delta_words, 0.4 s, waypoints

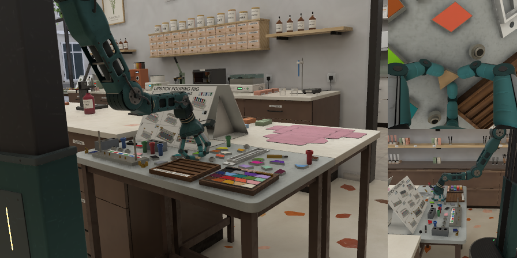R 6 355 1310, 23 95 -21, -24 -15 -96, 27, tips 0 -24 136, 16 9 134, -20 12 136. Base. Camera 362, -1 18 98, 100 5 0

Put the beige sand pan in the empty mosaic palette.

R left 4 up 20 near 10 close 18t500507497i496497498m509495495
